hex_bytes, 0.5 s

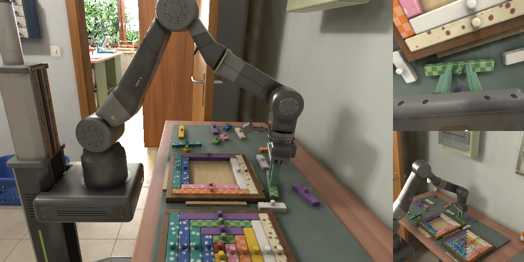R 236 382 633, 0 100 0, 18 0 98, 26. Base. Camera 427, 1 36 93, 100 -4 0

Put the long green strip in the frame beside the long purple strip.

800800800800800800ED0800800800
